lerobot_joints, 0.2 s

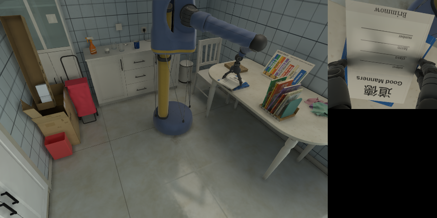R joints 81 36 -114 112 -65 -18 30, 605 -153 792, 1 0 -100, -70 71 0, 152, tips 0 -102 170, 15 102 172, -15 100 172. Torso joints 817. Base. Camera -89 -1807 1754, -2 77 -64, 100 3 1
{"j1.pos": 80.9, "j2.pos": 35.6, "j3.pos": -114.0, "j4.pos": 112.0, "j5.pos": -65.0, "j6.pos": -18.2, "j7.pos": 29.7, "grip.pos": 100, "thumb_x.pos": 0.0, "thumb_y.pos": -102.4, "thumb_z.pos": 169.9, "index_x.pos": 15.2, "index_y.pos": 101.9, "index_z.pos": 171.7, "middle_x.pos": -15.2, "middle_y.pos": 100.0, "middle_z.pos": 172.3, "t1.pos": 816.9, "forward.pos": 0.0, "left.pos": 0.0, "turn_left.pos": 0.0}

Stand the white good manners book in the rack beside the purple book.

{"j1.pos": 81.3, "j2.pos": 36.1, "j3.pos": -115.0, "j4.pos": 112.5, "j5.pos": -64.1, "j6.pos": -18.1, "j7.pos": 19.4, "grip.pos": 100, "thumb_x.pos": 0.0, "thumb_y.pos": -99.4, "thumb_z.pos": 171.6, "index_x.pos": 15.2, "index_y.pos": 96.3, "index_z.pos": 173.8, "middle_x.pos": -15.2, "middle_y.pos": 97.1, "middle_z.pos": 173.6, "t1.pos": 816.7, "forward.pos": 0.0, "left.pos": 0.0, "turn_left.pos": 0.0}
